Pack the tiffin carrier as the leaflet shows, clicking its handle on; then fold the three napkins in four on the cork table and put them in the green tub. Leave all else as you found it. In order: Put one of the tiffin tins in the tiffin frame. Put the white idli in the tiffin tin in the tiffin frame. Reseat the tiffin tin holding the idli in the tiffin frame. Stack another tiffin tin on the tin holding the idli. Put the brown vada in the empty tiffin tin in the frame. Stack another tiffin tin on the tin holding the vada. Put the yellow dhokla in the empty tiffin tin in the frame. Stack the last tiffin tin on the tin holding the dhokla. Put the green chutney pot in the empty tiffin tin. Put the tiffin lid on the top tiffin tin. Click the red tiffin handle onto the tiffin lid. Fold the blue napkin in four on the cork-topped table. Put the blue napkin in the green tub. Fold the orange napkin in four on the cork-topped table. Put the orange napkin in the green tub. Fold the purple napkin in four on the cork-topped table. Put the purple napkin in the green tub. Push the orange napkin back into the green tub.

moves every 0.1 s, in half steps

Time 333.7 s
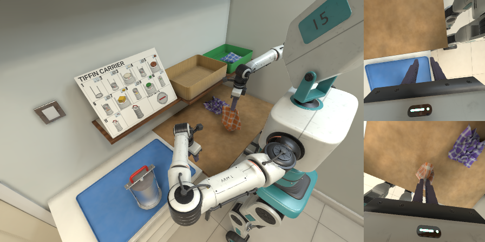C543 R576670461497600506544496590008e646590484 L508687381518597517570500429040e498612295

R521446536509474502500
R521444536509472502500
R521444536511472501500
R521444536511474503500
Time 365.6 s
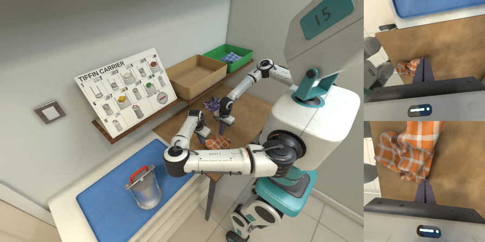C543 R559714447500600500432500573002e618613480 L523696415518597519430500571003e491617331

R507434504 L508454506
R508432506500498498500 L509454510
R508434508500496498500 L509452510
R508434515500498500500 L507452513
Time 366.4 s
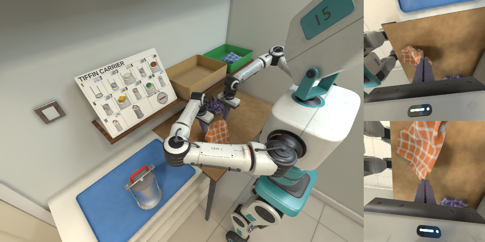C543 R563685453499600500430500571002e630597483 L526674420518597518430500571003e492608336

R511438526 L501452514
R511436526 L501452514502500501500
R507436527502500500500 L498452515505500505500
R504436526502500501500 L496452516505500505500
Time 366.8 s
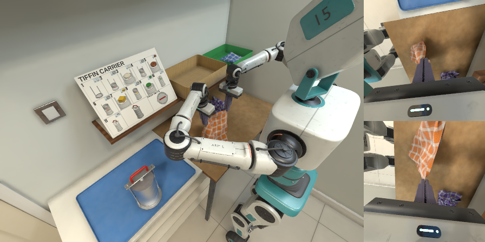C543 R565670459499600500430499571002e636591484 L527663423517597520430497571003e492604338

R500436525505500505500 L494452516505500505500e506468507
R496436524508500508500 L492454516506500507500e505470505
R493438522510500508500 L493454514506500507500
R493444520508500506500e515470492 L493458514506500507500
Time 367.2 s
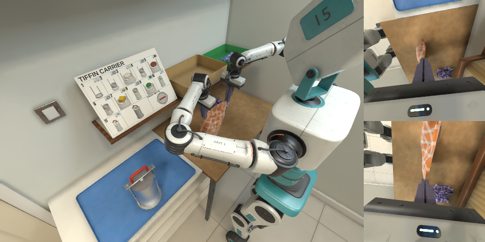C543 R565656465494600506430492571002e640586483 L525653427512596524430491571003e493598339

R494454518505500505500 L493466512505500505500
R496462516505500505500 L496474509505500503500
R496474509505500505500 L498480507
R498484507 L497488505500500502500
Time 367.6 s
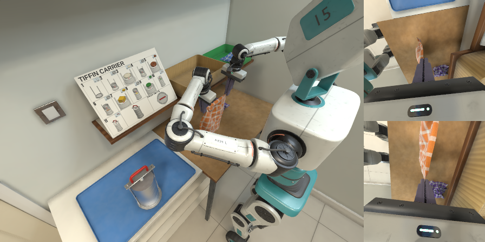C543 R564648468490599510430486570002e643582482 L524646429510596528430487571003e494595340

L499496502
hold
hold
hold
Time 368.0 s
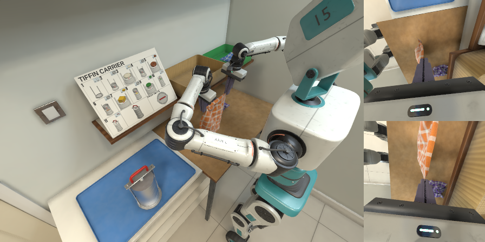C543 R564647468490599510430486570002e643581482 L524646429509596527431486571003e494595341

hold
hold
R500500498
hold
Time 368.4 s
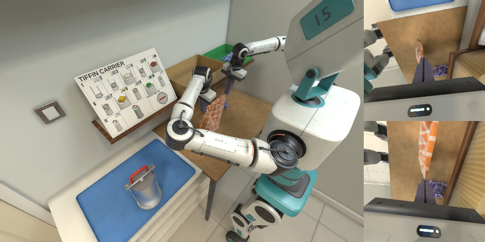C543 R564647468490599510430486570002e643581482 L524646429509596527431486571003e494595341

hold
hold
hold
hold
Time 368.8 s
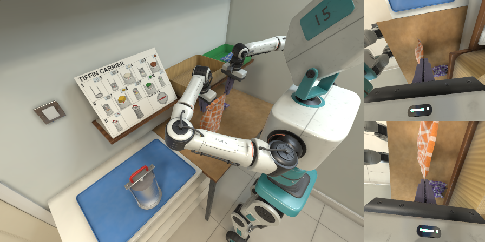C543 R564647468490599510430486570002e643581482 L524646429509596527431486571003e494595341

hold
hold
hold
hold
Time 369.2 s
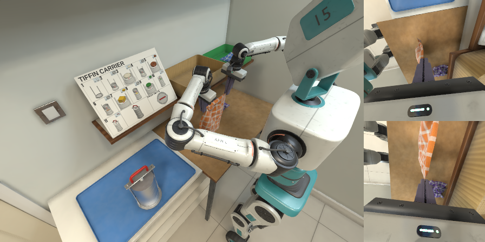C543 R564647468490599510430486570002e643581482 L524646429509596527431486571003e494595341

hold
R497506505502500501500 L494506501502500501500
R493514512503500503500 L487512505505500503500
R488524517505500505500 L480522509505500505500
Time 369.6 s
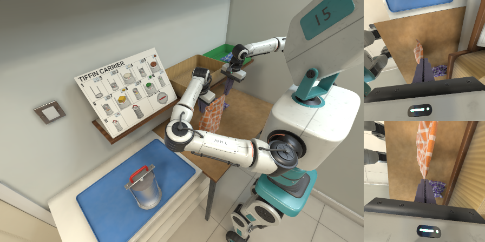C543 R562649470489599512431484570002e643582482 L522648430508595530431484570003e494596340

R484530520508500508500 L476530512506500507500
R488534517506500507500 L479534507506498507500
R496536509503500503500 L485536500505498505500
R507536496 L500538490500500502500
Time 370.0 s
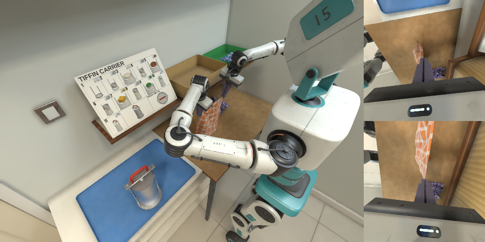C543 R560657472485598515431479569002e643585483 L519656431504594534431478569003e493599338

R518534483500500498500 L511534479498500499500
R529524474 L523524469
R536516470497502497500 L528516464495498497500
R538512470497502495500e515496500 L532514463
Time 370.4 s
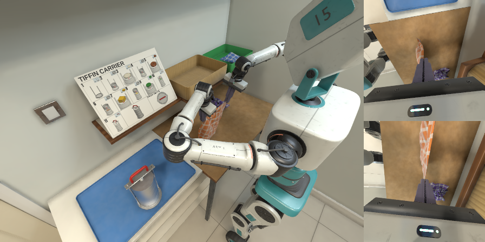C543 R566662466486598513431481570002e645587484 L524660425506595532431481570003e492602334

R536516470497500495500e510496500 L530516464493500498500
R534522471497500495500 L528522464493500496500
R533528473496500493500 L527530467493500496500
R531532476496500493500 L525534469493500496500
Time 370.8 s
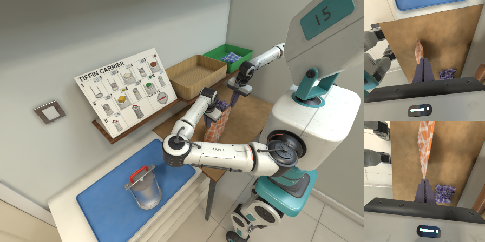C543 R573667459489599510430485570002e647588485 L531666418509595529431485571003e492604332

R529534476497502495500 L524534471
R528536479497502495500 L520536474495498497500
R524538482497500495500 L518538475493498496500
R522542482497500495500 L518542475493500496500e499508496
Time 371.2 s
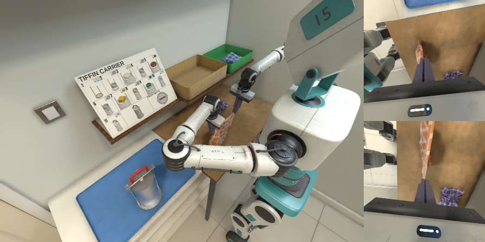C543 R578675454492599507430489571002e647591486 L536674413512596525430490571003e491607330

R522542482497500495500 L517542477495500497500e499512494
R524540482497500495500 L517540477495500497500e499514496
R524540482497500495500 L517540477495500497500e500518498
R522542482497500495500 L515542478495498497500e500522498
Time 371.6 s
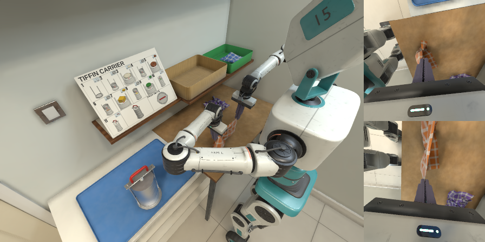C543 R582684450495600504430494571002e646595487 L540683409515596523430494571003e491610330

R521542484497500495500 L516542480495498497500e499516502
R521542484497500495500 L516544480493500498500e500518502
R521542486497500497500e494514501 L516542480
R519540487497500497500 L514540480496500499500
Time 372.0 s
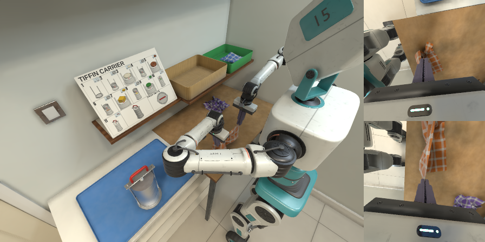C543 R586693446497600501429497571002e645600487 L544692405517596521430497571003e491615330

R516534488499502496500 L512534483495500497500
R512526491499502496500 L507526488
R509516496499500496500 L504518491e502518500
R506508500 Le501516498
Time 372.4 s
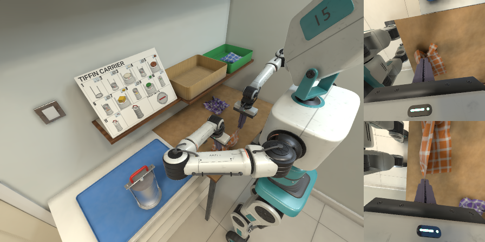C543 R588698444499600500430500571002e643603487 L546697403519596519430500571003e491619329

hold
hold
R500504506 L493506504
R494510510 L488514509
